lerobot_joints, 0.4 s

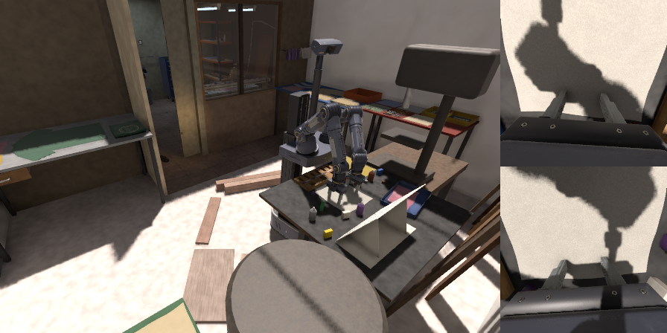R joints 7 43 -22 103 -8 28 -98, 435 -355 818, 0 0 -100, 99 -13 0, 62. L joints -49 80 -14 63 -1 51 -52, 455 -186 819, 0 0 -100, -99 13 0, 61. Torso joints 545. Base. Camera 989 -1538 1759, -64 58 -51, 67 74 0
{"right_j1.pos": 7.3, "right_j2.pos": 43.2, "right_j3.pos": -21.7, "right_j4.pos": 102.8, "right_j5.pos": -8.2, "right_j6.pos": 28.3, "right_j7.pos": -98.4, "right_grip.pos": 56, "left_j1.pos": -48.5, "left_j2.pos": 79.7, "left_j3.pos": -13.7, "left_j4.pos": 63.4, "left_j5.pos": -0.9, "left_j6.pos": 51.3, "left_j7.pos": -52.4, "left_grip.pos": 56, "t1.pos": 544.8, "forward.pos": 0.0, "left.pos": 0.0, "turn_left.pos": 0.0}

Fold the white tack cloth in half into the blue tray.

{"right_j1.pos": 7.7, "right_j2.pos": 43.8, "right_j3.pos": -21.5, "right_j4.pos": 102.5, "right_j5.pos": -8.1, "right_j6.pos": 27.9, "right_j7.pos": -98.4, "right_grip.pos": 56, "left_j1.pos": -48.3, "left_j2.pos": 80.4, "left_j3.pos": -13.6, "left_j4.pos": 62.9, "left_j5.pos": -0.9, "left_j6.pos": 51.1, "left_j7.pos": -52.4, "left_grip.pos": 56, "t1.pos": 544.5, "forward.pos": -0.1, "left.pos": -0.1, "turn_left.pos": 0.0}
